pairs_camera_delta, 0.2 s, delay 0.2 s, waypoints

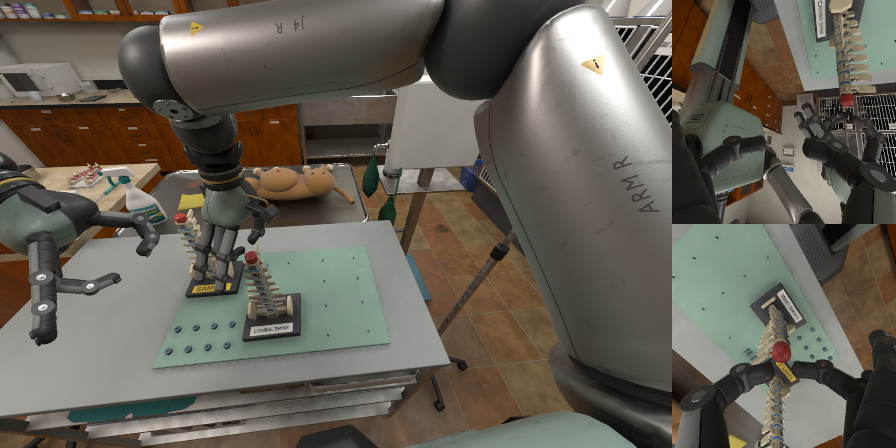R -174 48 441, -2 78 63, -41 57 -71, 15, tips 0 -18 128, 23 90 138, 0 15 130, -23 91 138. L -295 63 327, 74 61 27, 27 -64 72, 34, tips 0 27 129, 23 -103 129, 0 -25 131, -23 -100 131. Base. Camera 636, 0 -74 -67

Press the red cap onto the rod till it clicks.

R: position x=+0 y=-2 z=-1 rotation rx=+0.0 ry=+0.1 rz=-0.1 grip=-2 thumb thumb_x=+0 thumb_y=+1 thumb_z=+0 index index_x=+0 index_y=+11 index_z=-8 middle middle_x=+0 middle_y=-1 middle_z=+0 ring ring_x=+0 ring_y=+12 ring_z=-9 | L: position x=-1 y=+0 z=+1 grip=+1 thumb thumb_x=+0 thumb_y=+0 thumb_z=+0 index index_x=+0 index_y=+0 index_z=+0 middle middle_x=+0 middle_y=+0 middle_z=+0 ring ring_x=+0 ring_y=-3 ring_z=-3 | base forward=+0 left=+1 turn_left=+0.0
